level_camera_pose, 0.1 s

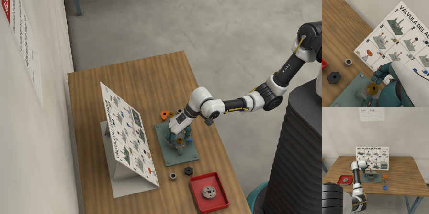R 3 1449 1109, -1 100 1, -92 0 -40, 37, tips 15 21 124, 23 72 125, 6 73 125, -10 41 65, -21 39 59. Base. Camera 1562, -4 74 67, 100 5 0
R501862527499600501408500460037t500500500i500500500m500500500r500500500l500500500 B500500500

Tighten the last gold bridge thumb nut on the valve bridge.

R501862527500600501438500421036r500499501
